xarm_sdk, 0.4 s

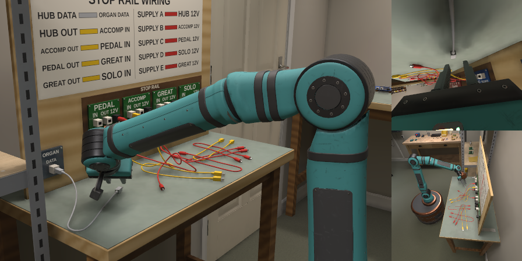R 706 -114 903, 38 -67 -64, 87 50 0, 31. Base. Camera -80 788 1374, 49 -83 -27, -86 -51 1
arm.set_servo_cartesian([706.0, -114.2, 903.3, 180.0, 50.1, 119.7])
arm.set_gripper_position(238)
base.move(0.0, 0.0, 0.0)

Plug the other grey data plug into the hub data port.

arm.set_servo_cartesian([705.0, -118.0, 875.8, 180.0, 50.1, 118.8])
base.move(0.2, 0.0, 0.0)
